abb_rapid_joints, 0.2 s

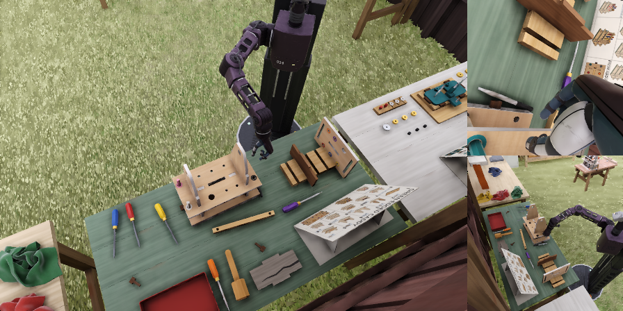R joints 102 15 -111 67 99 -55 -53, 631 -29 186, 45 -41 -79, -1 89 -46, 15, tips 13 20 105, 13 58 105, 5 36 63, -8 34 55, -18 33 50. Torso joints 677. Base. Camera 1273 16 1300, -48 -11 -87, -25 97 1
MoveAbsJ [102.3,14.7,-111.5,67.3,99.3,-55.3,-53.0], vmax, fine, tool0;
g_MoveTo 15.1;
Set_thumb [12.8,19.6,104.8];
Set_index [12.6,58.1,105.3];
Set_middle [5.0,36.5,62.5];
Set_ring [-8.1,34.0,55.2];
Set_little [-18.0,32.8,49.9];
Set_torso [676.6];
Set_base [0.0,0.0,0.0];

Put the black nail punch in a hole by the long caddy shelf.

MoveAbsJ [101.3,14.5,-112.5,68.1,96.4,-51.9,-48.2], vmax, fine, tool0;
g_MoveTo 15.3;
Set_index [13.2,58.6,105.3];
Set_middle [5.0,36.5,62.7];
Set_ring [-8.1,33.9,55.3];
Set_little [-17.9,32.1,49.5];
Set_base [0.1,0.0,0.0];
